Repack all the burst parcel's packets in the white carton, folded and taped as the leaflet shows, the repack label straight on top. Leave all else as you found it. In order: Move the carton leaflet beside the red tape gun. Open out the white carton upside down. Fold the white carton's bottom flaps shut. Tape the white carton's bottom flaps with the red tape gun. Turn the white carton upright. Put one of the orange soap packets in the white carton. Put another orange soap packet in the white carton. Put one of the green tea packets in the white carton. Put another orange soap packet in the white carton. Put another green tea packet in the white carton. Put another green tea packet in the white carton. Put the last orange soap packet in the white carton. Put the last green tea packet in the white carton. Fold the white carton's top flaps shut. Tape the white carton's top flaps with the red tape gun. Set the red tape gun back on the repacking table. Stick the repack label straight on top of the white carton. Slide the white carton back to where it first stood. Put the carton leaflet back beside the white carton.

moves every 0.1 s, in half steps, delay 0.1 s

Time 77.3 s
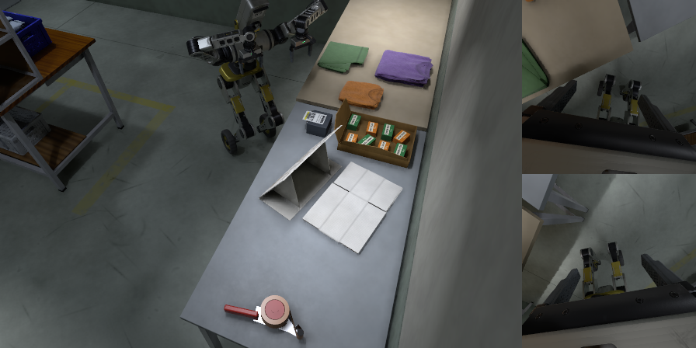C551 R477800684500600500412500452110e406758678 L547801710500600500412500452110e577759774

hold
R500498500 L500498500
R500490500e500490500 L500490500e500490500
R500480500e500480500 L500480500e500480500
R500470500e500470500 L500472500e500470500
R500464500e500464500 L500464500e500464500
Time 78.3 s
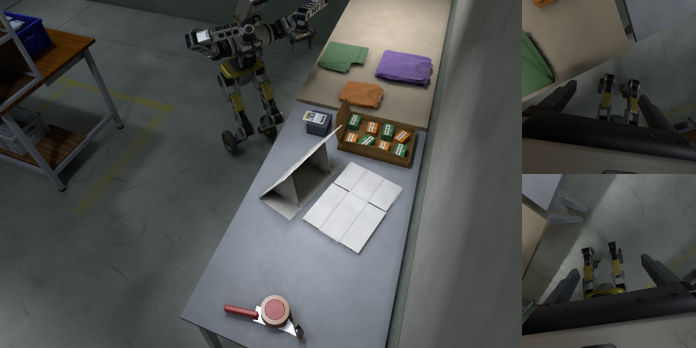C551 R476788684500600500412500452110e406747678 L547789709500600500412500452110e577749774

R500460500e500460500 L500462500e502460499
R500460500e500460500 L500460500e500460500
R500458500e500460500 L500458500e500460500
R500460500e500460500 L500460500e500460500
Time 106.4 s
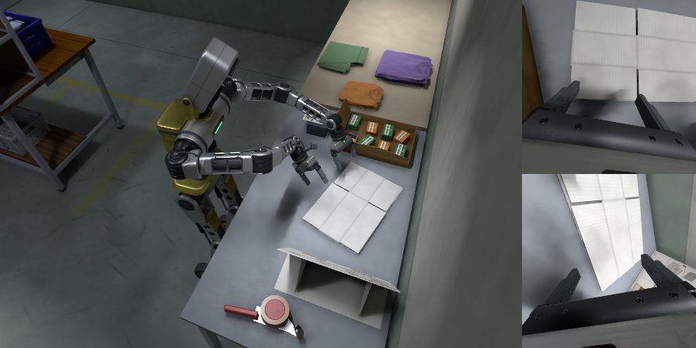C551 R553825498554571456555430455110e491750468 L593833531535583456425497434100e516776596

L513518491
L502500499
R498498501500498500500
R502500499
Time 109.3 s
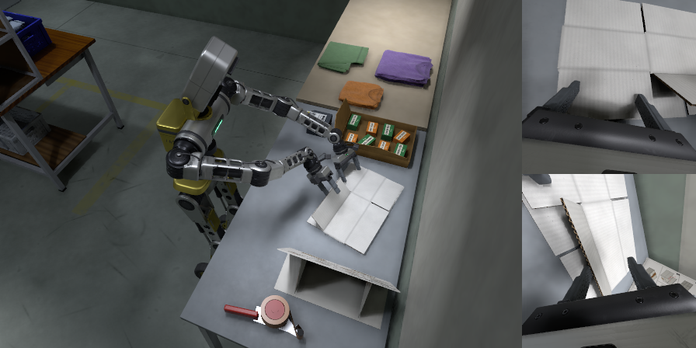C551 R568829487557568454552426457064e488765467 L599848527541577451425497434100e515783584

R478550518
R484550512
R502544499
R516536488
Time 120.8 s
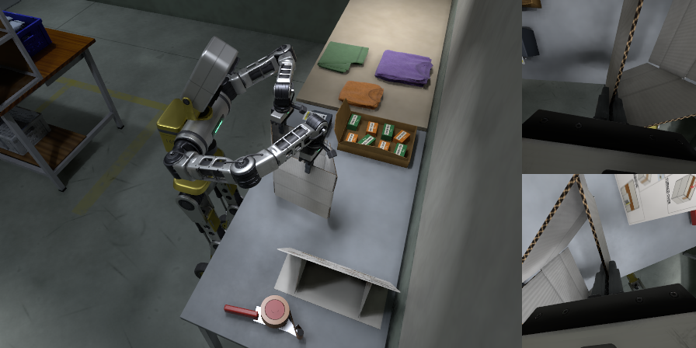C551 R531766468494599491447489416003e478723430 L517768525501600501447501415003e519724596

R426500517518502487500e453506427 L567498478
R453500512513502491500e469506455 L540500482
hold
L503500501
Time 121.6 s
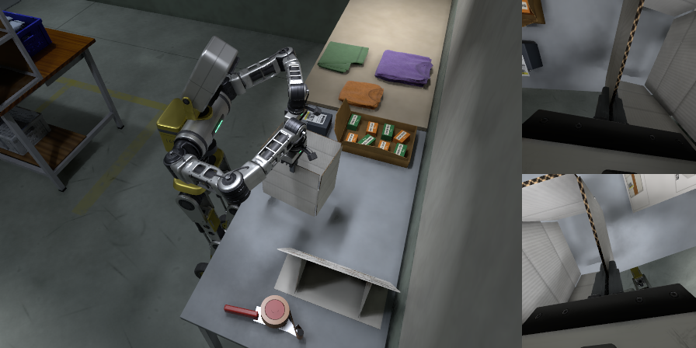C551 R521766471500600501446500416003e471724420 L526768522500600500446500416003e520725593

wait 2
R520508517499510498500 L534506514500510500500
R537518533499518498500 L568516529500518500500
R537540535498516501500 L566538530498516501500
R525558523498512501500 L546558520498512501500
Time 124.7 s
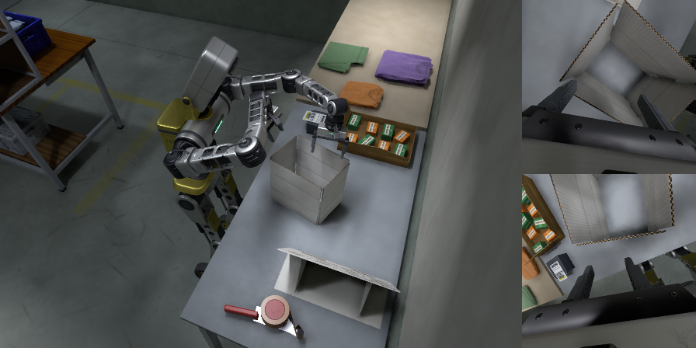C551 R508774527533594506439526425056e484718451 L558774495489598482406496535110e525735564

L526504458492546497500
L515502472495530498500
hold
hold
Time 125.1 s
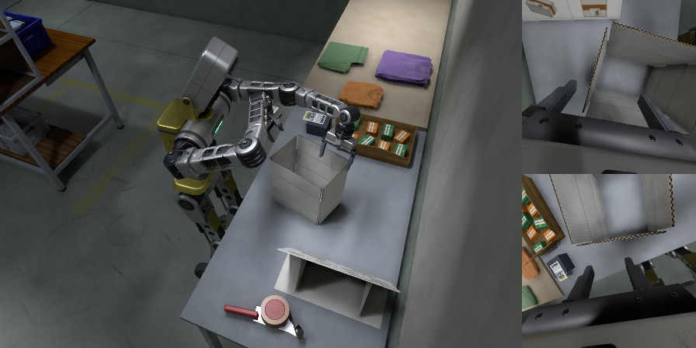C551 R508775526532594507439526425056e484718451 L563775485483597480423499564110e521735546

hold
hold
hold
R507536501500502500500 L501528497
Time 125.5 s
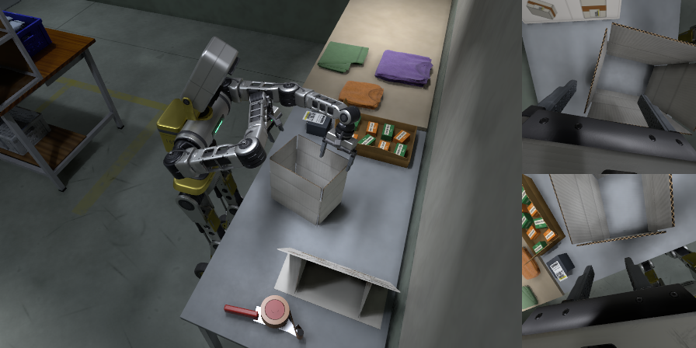C551 R508775527532594507439526425056e484718451 L563775486484597480423500564110e521735546

R516570501 L498554496
R524574495e513532503 L491556500
R532554484498500501500e506522495 L482538509500502500500
R538528472491502500500 L467520523504502496500
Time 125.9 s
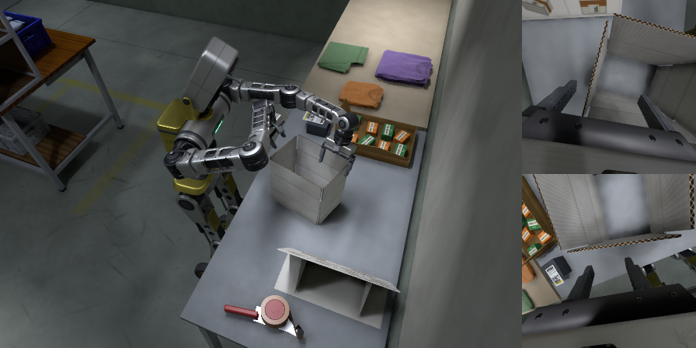C551 R511786526532595506438526426056e486723452 L562784485484597480423500564110e523740549

R545510464483504497500 L459508534510500493500e512496570
R546508462474504497500 L458506537513500489500
R545514460467504496500 L461510533514500488500
R544526463464502495500 L465514529515500490500
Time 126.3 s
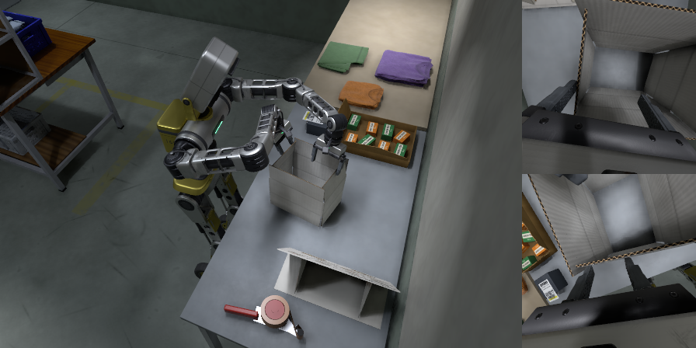C551 R520790520532594495437517425056e486725453 L555787491489598486423501564110e526741562

R543540465463502494500 L471518523515500490500
R535552471467502487500 L475526521515500490500
R525556479473500482500e507514546 L475536521515502490500
R512544488484500486500 L473548522514502493500
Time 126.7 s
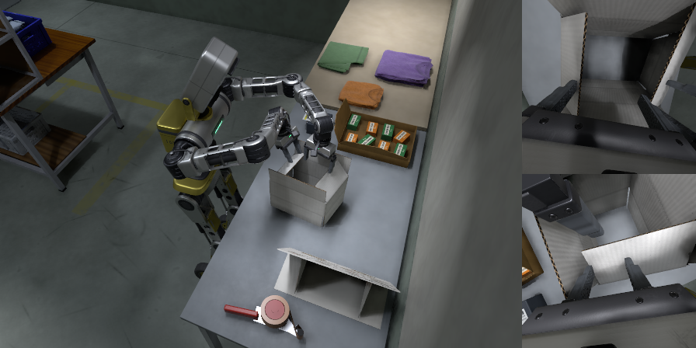C551 R529799512539586468436501424056e488726465 L548791497500600497423502564110e526740567

R505532493490500494500 L475560521513500494500
R503532492 L482570518
R498522492499498503497 L490572516
R477482503503488510500 L496554515
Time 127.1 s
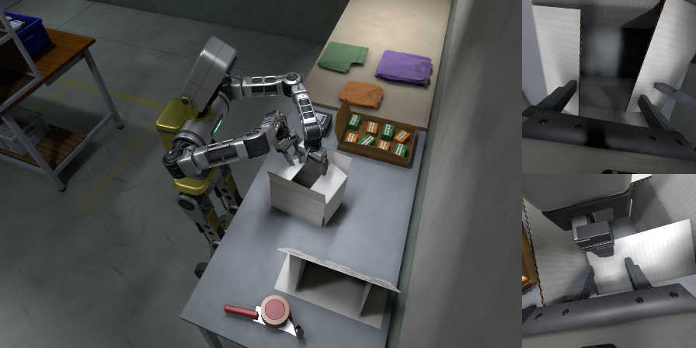C551 R529800512545582464436501423056e488727468 L544799499507600500424506564110e526742570

R450430512506474517472 L496546515
R442394504508456516500e472432425
R437390482508442516474e460434397
R439406459505432515500
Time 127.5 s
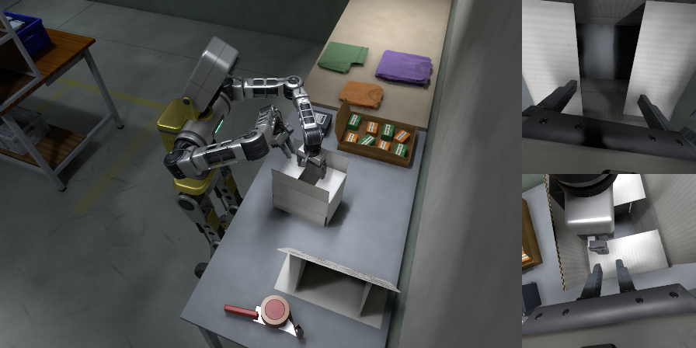C551 R521789513544587476452499412026e485719458 L543805501504600502424502565110e527745570

R443428439503428514500
R443460417500426513500
R443488399499426512500
R444508392499426512500
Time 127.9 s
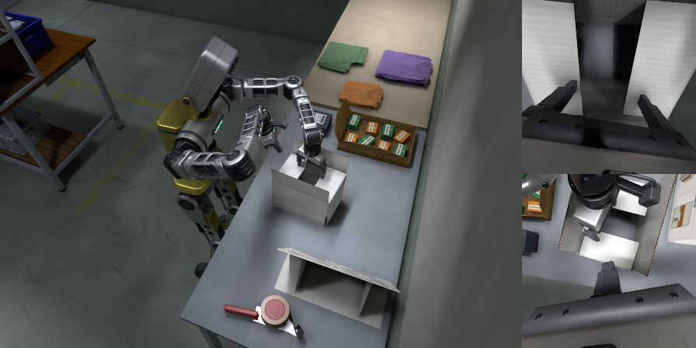C551 R509773500541591500502499400000e473714430 L543805501504600503424501564110e526745569

R449524398498430510500e396560380
R472556436499454507500e438558433
R499582480498478505500e491550478
R526562521e535524516
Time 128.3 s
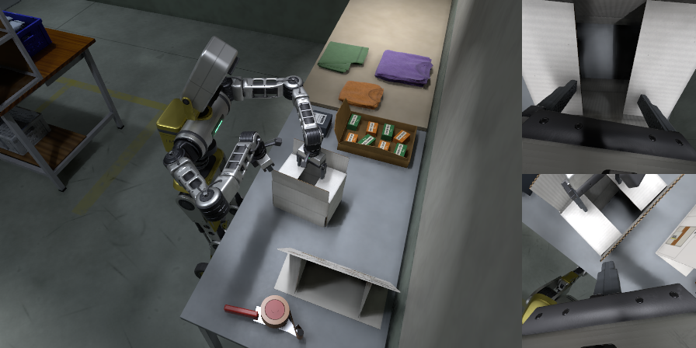C551 R499779480531594517547500412000e455727405 L543805500504600503423501564110e526745569

R541522542500498500500
R545498551501502497500
R546496553504506494500
R547502555507508487500
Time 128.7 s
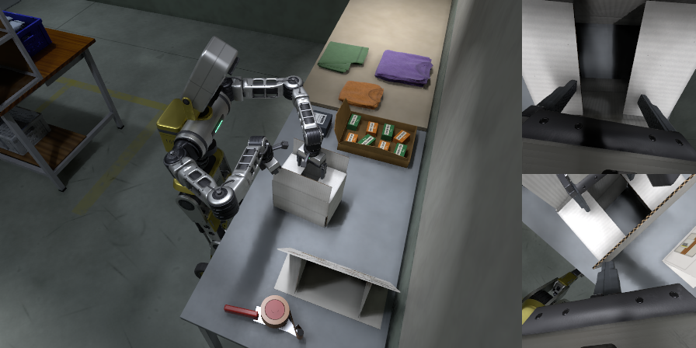C551 R507786489530594517550500413000e467729413 L544805501504600504423501564110e526745569

R547512555508510485500
R545526549507512483500
R542538544509512482500
R533550535509512482500
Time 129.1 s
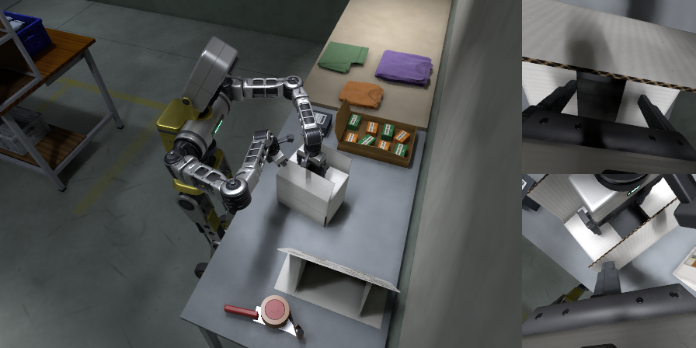C551 R516790500541589519543500410000e475733421 L544805501504600504423501564110e526745569

R529556526507512483500
R519558515505512487500e519536520
R513554507504510489500 L499496498
R507536501 L501448497
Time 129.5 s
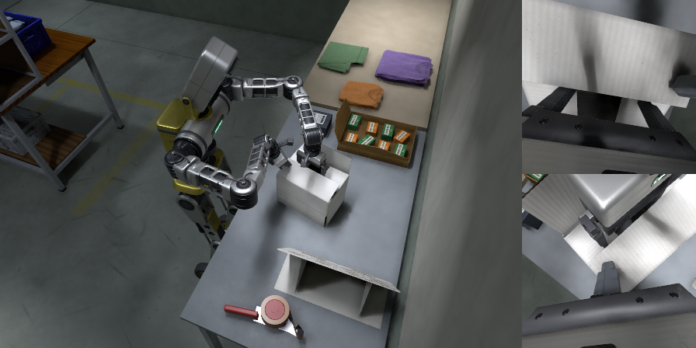C551 R520799505551584520536500407000e478739425 L543805501504600504423501564110e526745569

R504518498502502499500 L501394497
L502364499e495430494
L506370504499500503487e491430496
L532404529487500513500
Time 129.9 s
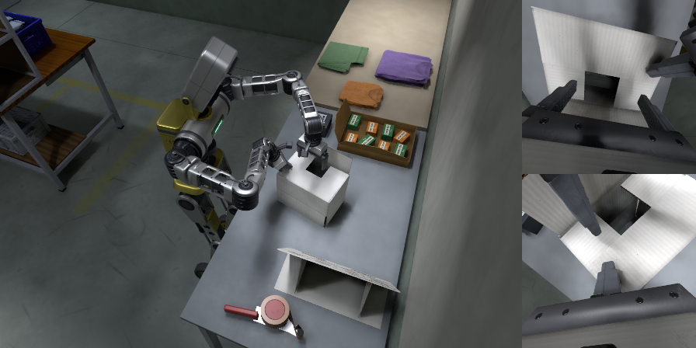C551 R521802506555581520535500406000e479742425 L543782501504600504423501564110e525733569

L559444556470500526471
L580482581461500535500
L585506585458500537489
L574534573462500532500
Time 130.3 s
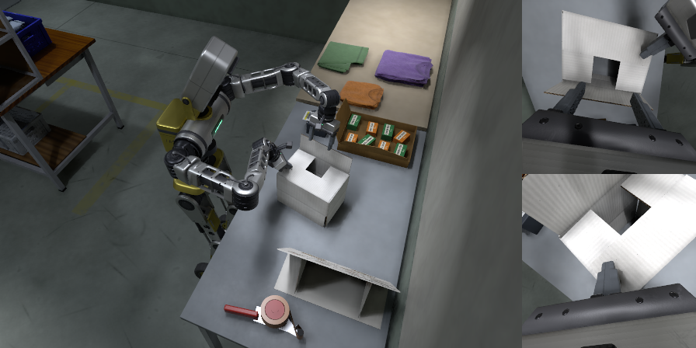C551 R521802506555581520535500406000e479742425 L554772511488598486424500564081e525735580

L554556551470500524500
L521570514482500513500
L488568481e498534510
L466538459e500512504
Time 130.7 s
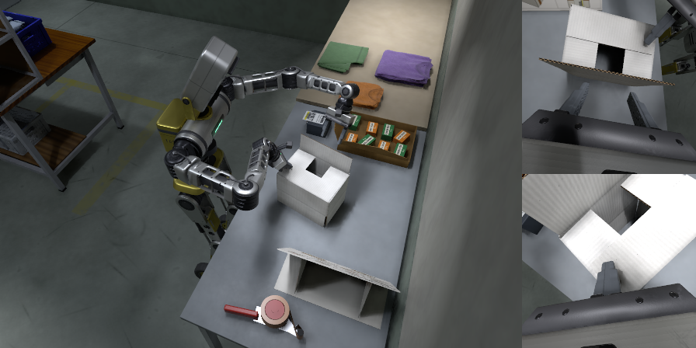C551 R521802506555581520535500406000e479742425 L565782522470588464424500564070e525745586

L459508449
L456498444
L453506441
L454520443
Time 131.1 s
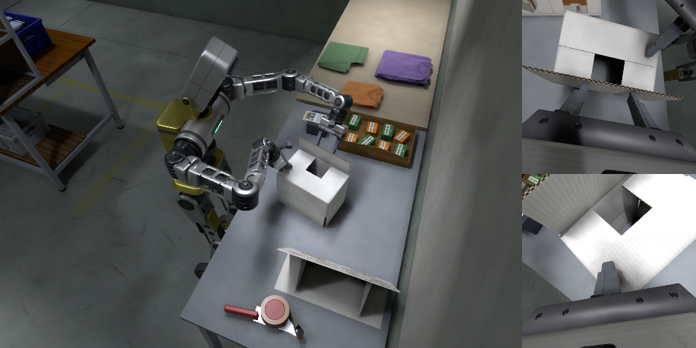C551 R522802505555581520534500406000e479742425 L557786513471589464423501564070e525747585

L456534448
L462548454
L468558462
L478562473e499526489
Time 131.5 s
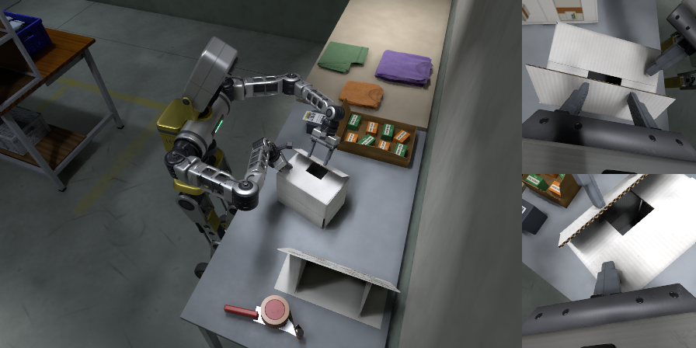C551 R521802505555582519534500406000e479741425 L548792502470589465424500565070e526751582

L484558481499496503500e499520494
L488536484504480507500
L487514487509462509500
L483506493507456505500
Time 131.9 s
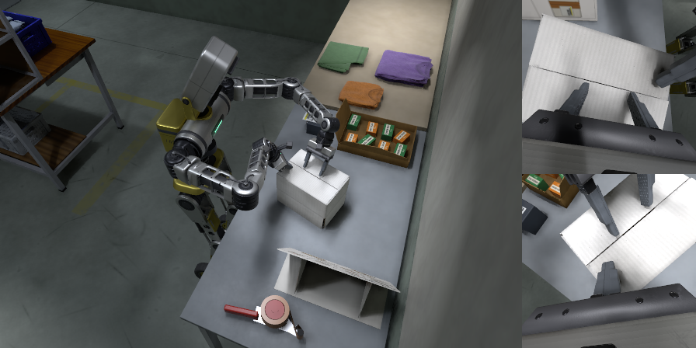C551 R522802505555581519534499406000e479741425 L544802497471588463418497557070e525755581

L479510499503456501500
L476514505498456496500
L475514508495460494500
L481514507496476497500
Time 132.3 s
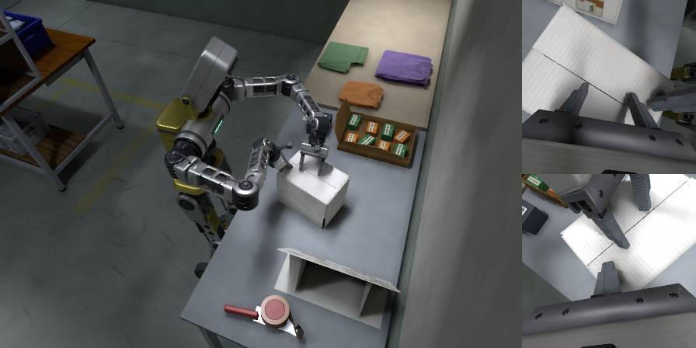C551 R522802505555581520534500406000e479741425 L540802496484589457405498531070e524755588

hold
hold
L496514502504500503500
hold
hold
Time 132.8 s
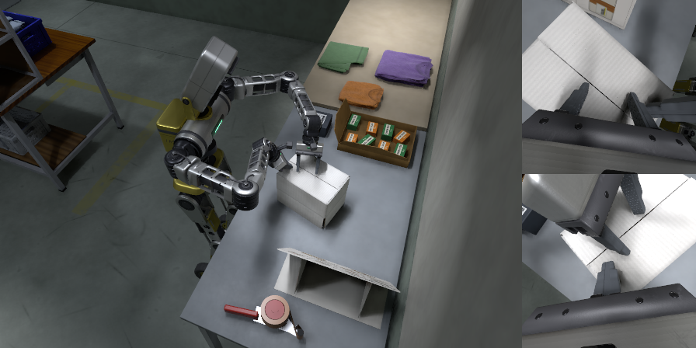C551 R522802505555581520534500406000e479741425 L539802497491588453402501521070e523755592

R479472472500502504500 L496516502
R463436438500504509510 L496518502
R457442401501508515500
R456478372498514523506e405474411
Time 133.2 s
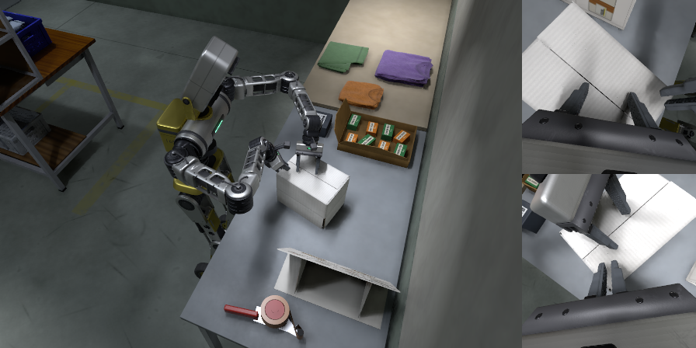C551 R515793493550585518531502405010e469736415 L538802497491588453402501521070e523755592

R457498359498516528500e391484416
R456500357499516530508 L498518505
R454498358499518530500
R457496359499518530508
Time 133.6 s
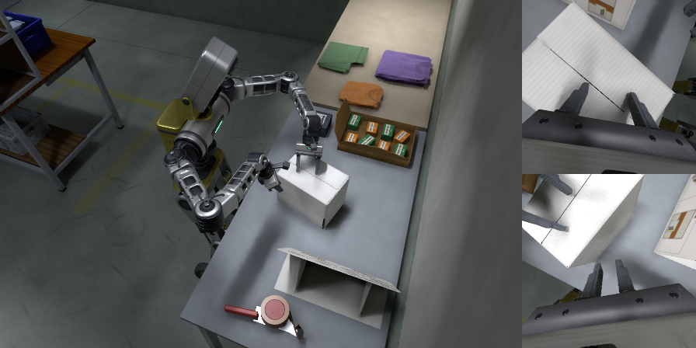C551 R507793467536592513521506402024e452734401 L538802497491588453402501521070e523755592

R457496359499518530500
R454496358497516530507e410506476
R452498359497516530500e423504485
R455500359499518530508
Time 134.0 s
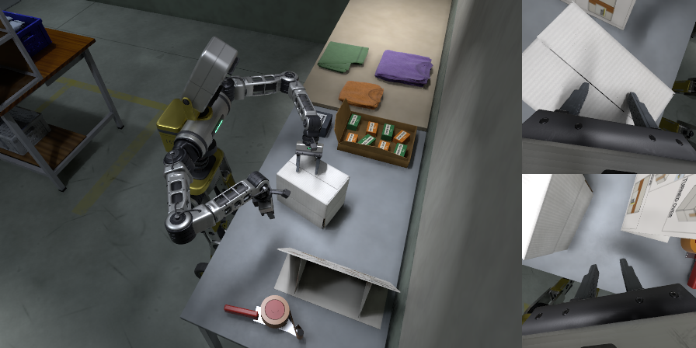C551 R497792433515598508505508400039e426737393 L538802497491588453402501521070e523755592

R455504359500518531500
R455508359497518530507
R454520362497516530500
R456534366498516528506
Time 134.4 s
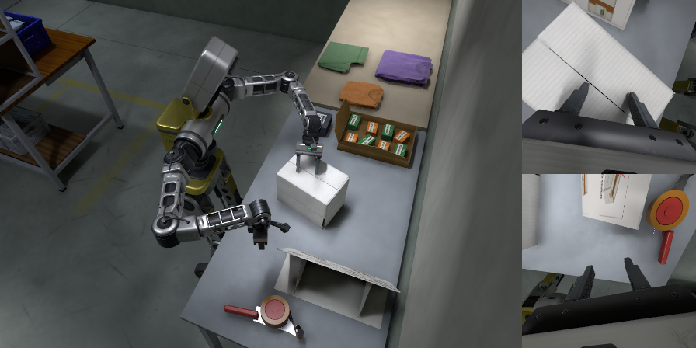C551 R489793407497600507492507401054e420739392 L538802497491588453402501521070e523755592

R458556376499516525500e504508500
R462578387499514525505e521508501
R466594396497512521500
R469604406496512520505
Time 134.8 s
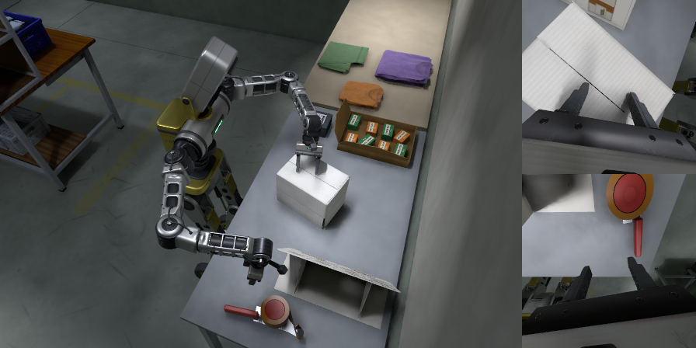C551 R480809379478597509480504402065e423742392 L538802497491588453402501521070e523755592

R470602412498510519500
R472596418499510516500
R480566443498506510500
R490528476497502504500
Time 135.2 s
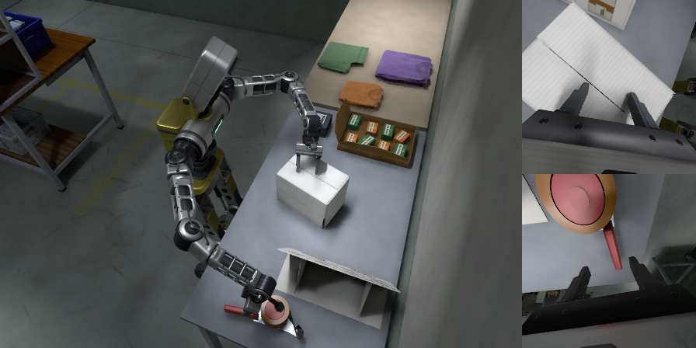C551 R475827364468594510473501404070e434749393 L538802497490588453402500521070e523755592

hold
R500500500498500501500
hold
R502502499500500500489
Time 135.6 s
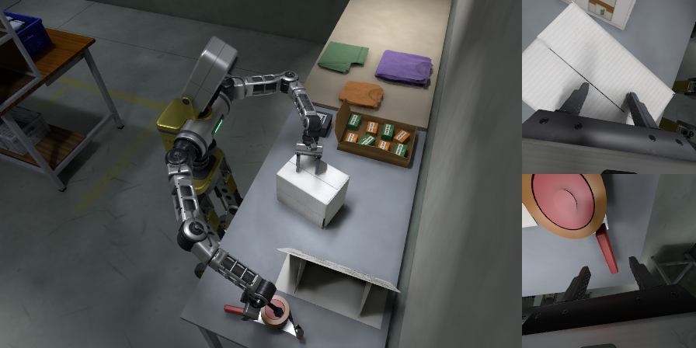C551 R474829362467594509473500404070e436751394 L538802497491588453402500521070e523755592

R502524499500498500500
R504552500500496500490
R506568499500496500500
R506568499500494500495
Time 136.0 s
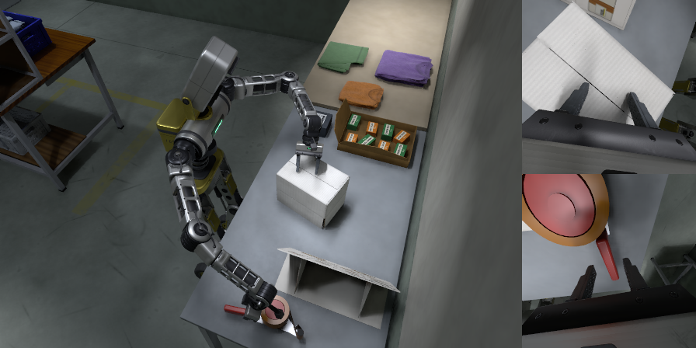C551 R475836362467594509475500403049e438754395 L538802497491588453402500521070e523755592

R504562500
R502554499500498500488
R500538500
R500520500500500500468
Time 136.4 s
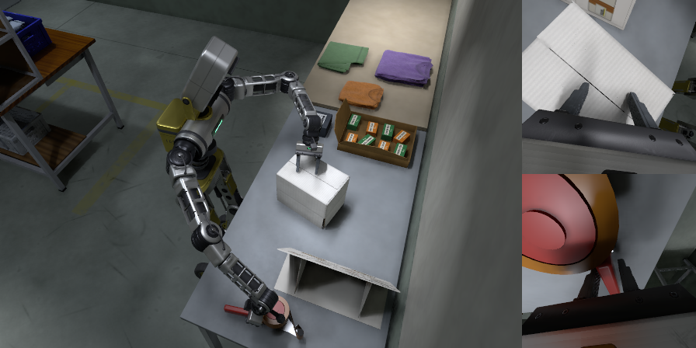C551 R475849362466594508477500403032e445763399 L538802497490588453402500521070e523755592

R502506499
hold
hold
R500458500e479456481 L498520505
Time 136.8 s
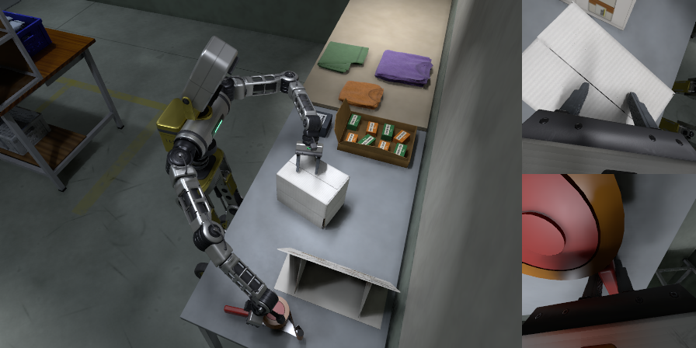C551 R475850362466594508477500403022e446765401 L538802497491588453402501520070e523755592

R498410501 L498522505
R492376506
R487366511
R486364512
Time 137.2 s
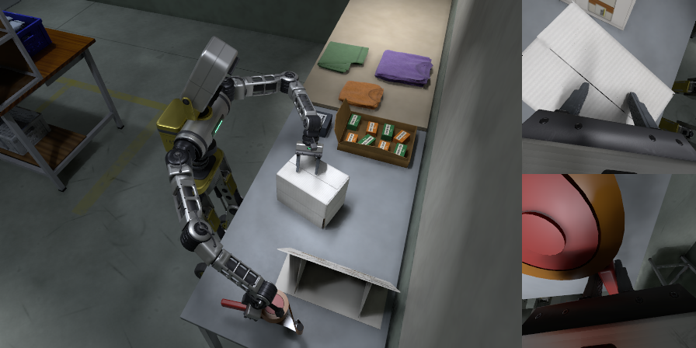C551 R474831363466594508477500403022e439753395 L538802497490588453402500521070e523755592

R488364512
R498364519501506497500e457454495
R511366526502510495500e477454498
R527370536504516494500
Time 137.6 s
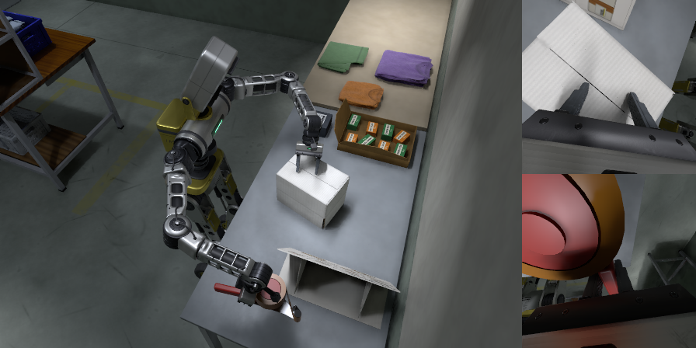C551 R472802366468594509474500403022e426742392 L538802497490588453402500521070e523755592

R542374544505522493500
R553374548506524490500
R555376548505524488500e529452513
R556380550505524488500e530432521
